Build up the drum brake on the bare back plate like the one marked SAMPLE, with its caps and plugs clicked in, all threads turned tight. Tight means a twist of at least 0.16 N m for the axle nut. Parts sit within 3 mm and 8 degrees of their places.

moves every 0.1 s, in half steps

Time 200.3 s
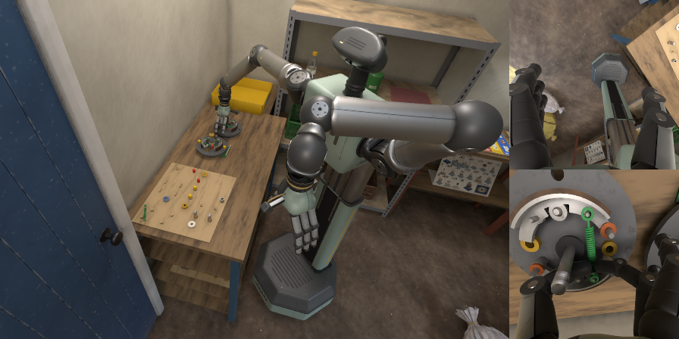C544 R475775624499600495476495403002t500488629i523582643m500508631r477583643e520647593 L536653355500600499448500586126t500576645i523426647m500426647r477426647e612578361

R502506500
R502504500
R502502498t500502498m500497498
Rt500501499m500499499
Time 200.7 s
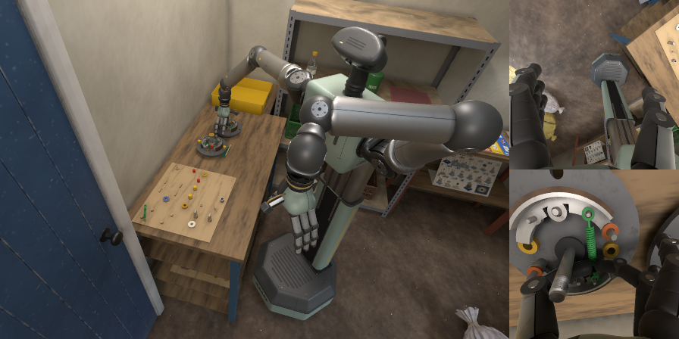C544 R475776624499600495476495403002t500488628i523582643m500508631r477583643e519648593 L536653355500600499448501586126t500576645i523426647m500426647r477426647e612578361

Rt500499500m500501500
hold
Rt500499500m500501500
Rt500498500m500502500
Rt500496500m500504500
Rt500494500i500507496m500507500r500507496
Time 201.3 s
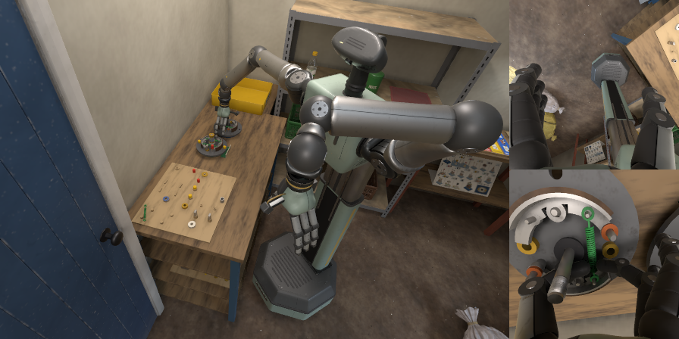C544 R475776624499600495476495403008t500485628i523582643m500511631r477583643e519648593 L536653355500600499448501586126t500576645i523426647m500426647r477426647e612578361

Rt500496500i500511494r500513492
Ri500516490m500504500r500513491
Rt500500501i500513492m500501500r500513491
Ri500510493r500509493
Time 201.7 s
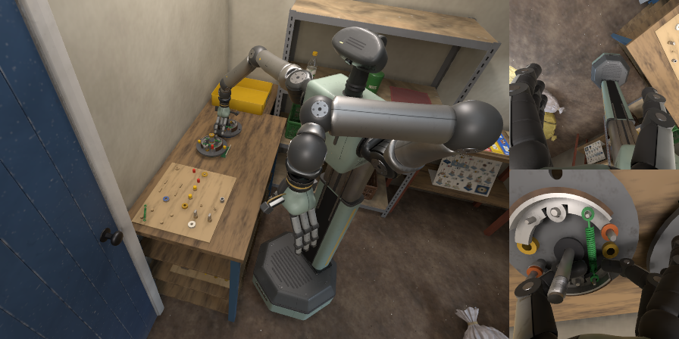C544 R475776624499600495476495403016t500482629i523598633m500516631r477598633e519648593 L536653354500600499448501586126t500576645i523426647m500426647r477426647e612578361

Ri500506495r500506495
Rr500502498
Rr500503497
Ri500504497
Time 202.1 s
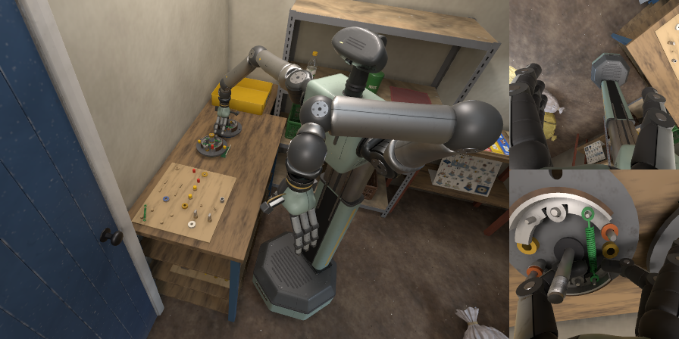C544 R475776624499600495476495403015t500483629i523599632m500516631r477599632e519648593 L536653355500600499448501586126t500576645i523426647m500426647r477426647e612578361

R502492500i500503498
R502482500i500504497
R502464500i500501499
R504446500t500499500m500501500
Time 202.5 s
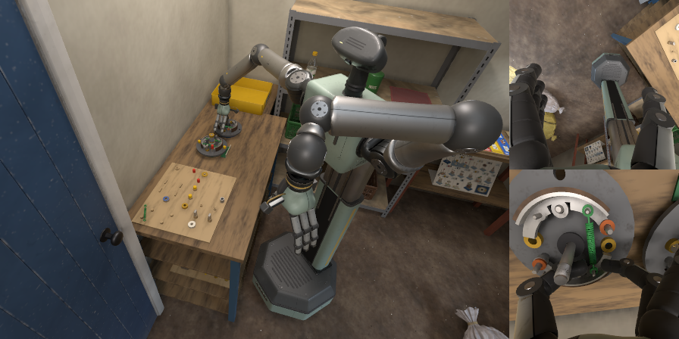C544 R475771624499600496475495403015t500483629i523602629m500516631r477600632e522646594 L536653355500600499448501586126t500576645i523426647m500426647r477426647e612578361

R504430500
R502422498
R499426490500496500500
R495436480500488500500r500504496
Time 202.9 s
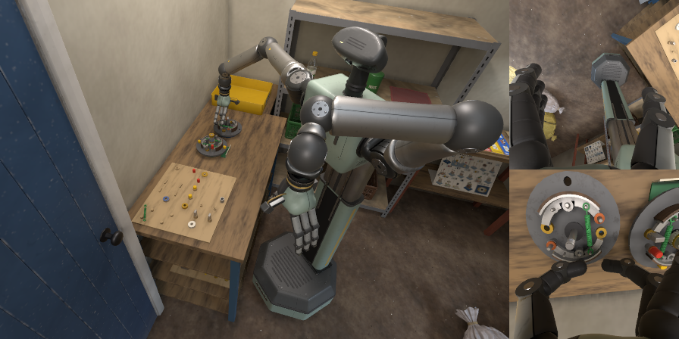C544 R475757623499600496477496403017t500482629i523603629m500517631r477600632e530639598 L536653355500600499448501586126t500576645i523426647m500426647r477426647e612578361

R483454463500476500500
R472472444502462498500
R458488425502448500500
R451496407502438500500
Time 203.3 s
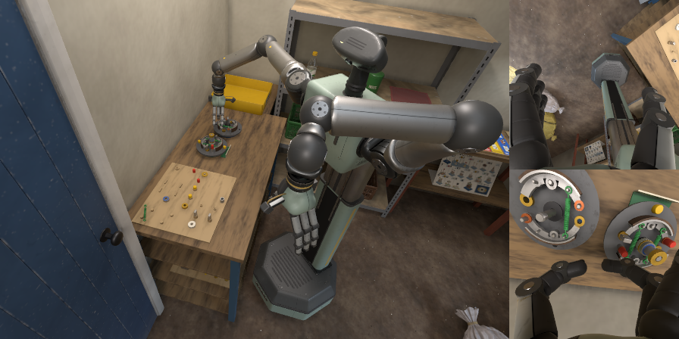C544 R467750609501600496511496401017t500482629i523603629m500517631r477600632e529636597 L536653355500600499448501586126t500576645i523426647m500426647r477426647e612578361

R446498398502430500500
R444498394502426500500
R444498390502426502500
R444498390502426502500
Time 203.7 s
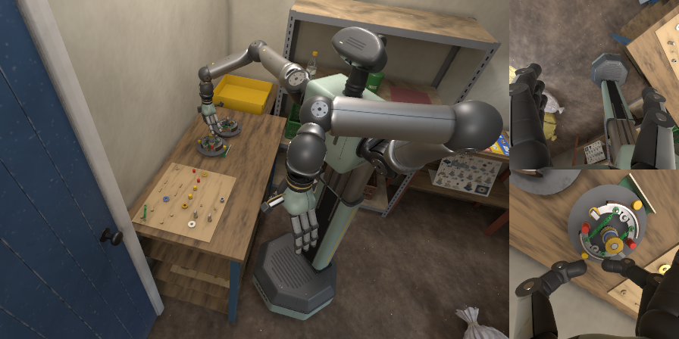C544 R456751588503600499556497417017t500482629i523603629m500517631r477600632e519641592 L536653354500600499448501586126t500576645i523426647m500426647r477426647e612578361

R444498390502426502500
R444498392502426502500
R442496390500424504500
R442498392500426504500
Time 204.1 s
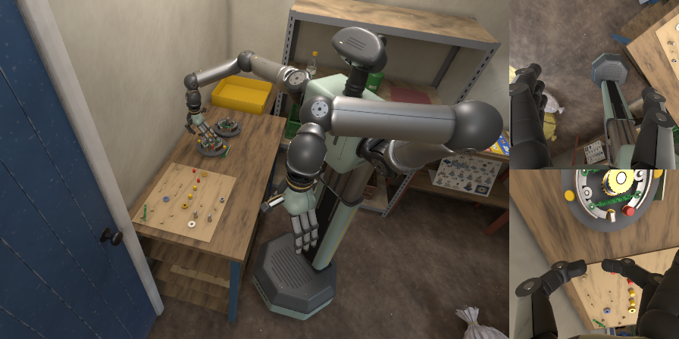C544 R441751561502600501595498468017t500482629i523603629m500517631r477600632e506651583 L536653354500600499448501586126t500576645i523426647m500426647r477426647e612577361

R448498397502430502500e439530438
R453498405502436502500
R458494423500448502500
R474498444500460502500
